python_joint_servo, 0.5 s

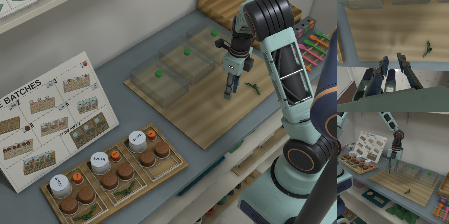R joints -7 30 -37 118 29 44 -65, 410 -155 118, -2 5 -100, 27 -96 -6, 31. Torso joints 421. Base. Camera -168 673 1251, 46 -42 -79, -67 -74 0
arm.servo_j([-0.127, 0.527, -0.649, 2.056, 0.514, 0.765, -1.131])
arm.gripper.move(0.031)
torso.move(0.421)
base.move(0.000, 0.000, 0.000)

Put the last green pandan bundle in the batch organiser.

arm.servo_j([0.092, 0.700, -0.694, 1.872, 0.612, 0.811, -1.107])
